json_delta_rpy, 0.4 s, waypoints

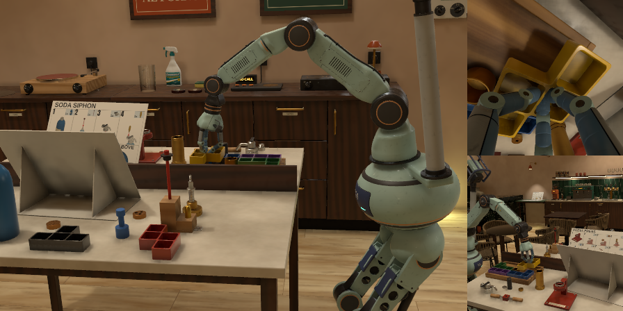R 574 -226 946, 20 -5 -98, 95 -24 21, 1, tips 0 -15 145, 5 -1 146, -4 -1 146. Base. Camera 629 1776 1493, -8 -96 -27, -100 9 -4

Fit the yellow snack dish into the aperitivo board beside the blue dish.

{"arm": {"position": {"x": 0.4, "y": 0.7, "z": -10.0}, "rotation": {"roll": 0.8, "pitch": 1.4, "yaw": 0.4}, "grip": 0.18, "thumb": {"thumb_x": 0.0, "thumb_y": 19.0, "thumb_z": -11.0}, "index": {"index_x": -30.1, "index_y": -13.7, "index_z": -25.9}, "middle": {"middle_x": 30.8, "middle_y": -14.8, "middle_z": -26.9}}}
